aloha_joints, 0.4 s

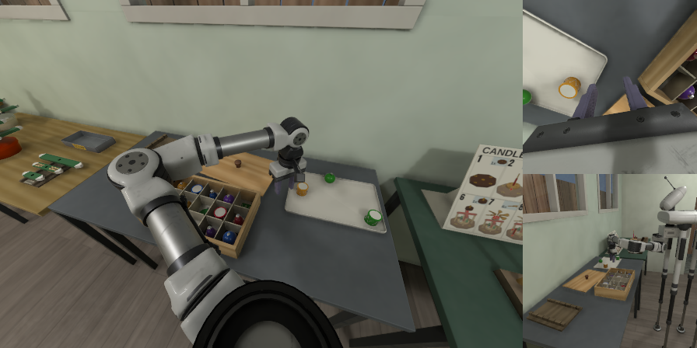R joints -53 100 86 117 79 90 85, 667 -44 114, -1 1 -100, -52 86 2, 45. Torso joints 628. Base. Camera 252 6 583, 71 5 -70, 8 -100 0
[-0.926, 1.750, 1.495, 2.040, 1.376, 1.572, 1.481, 0.41, 0.628, 0.000, 0.000, 0.000]

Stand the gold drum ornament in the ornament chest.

[-0.653, 1.738, 1.558, 1.762, 1.405, 1.568, 1.491, 0.51, 0.628, 0.000, 0.000, 0.000]
